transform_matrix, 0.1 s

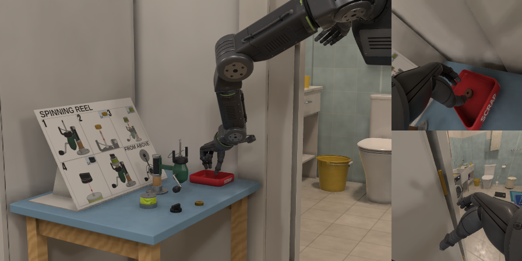R 491 -104 460, 59 47 -66, 64 -76 2, 81, tips 13 -10 103, 18 89 104, 3 90 105, -11 90 102, -24 88 86. L 604 233 47, 22 2 -98, -97 -4 -22, 32, tips 13 -17 104, 20 -62 105, 5 -62 105, -9 -35 50, -18 -33 46. Base. Camera -831 1138 437, 85 -50 -16, -51 -86 0
right matrix: 0.491 0.644 0.586 0.491 0.435 -0.765 0.475 -0.104 0.754 0.022 -0.656 0.460; gripper: 0.081; thumb: 0.013 -0.010 0.103; index: 0.018 0.089 0.104; middle: 0.003 0.090 0.105; ring: -0.011 0.090 0.102; little: -0.024 0.088 0.086
left matrix: 0.045 -0.974 0.220 0.604 -0.999 -0.042 0.019 0.233 -0.009 -0.221 -0.975 0.047; gripper: 0.032; thumb: 0.013 -0.017 0.104; index: 0.020 -0.062 0.105; middle: 0.005 -0.062 0.105; ring: -0.009 -0.035 0.050; little: -0.018 -0.033 0.046
base: 0.000 0.000 0.000

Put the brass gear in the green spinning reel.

right matrix: 0.491 0.644 0.587 0.491 0.435 -0.765 0.475 -0.104 0.755 0.023 -0.655 0.460
left matrix: 0.081 -0.953 0.293 0.578 -0.997 -0.073 0.038 0.251 -0.015 -0.295 -0.955 0.061; gripper: 0.036; thumb: 0.013 -0.015 0.104; index: 0.020 -0.064 0.105; middle: 0.005 -0.064 0.105; ring: -0.009 -0.033 0.054; little: -0.018 -0.033 0.047
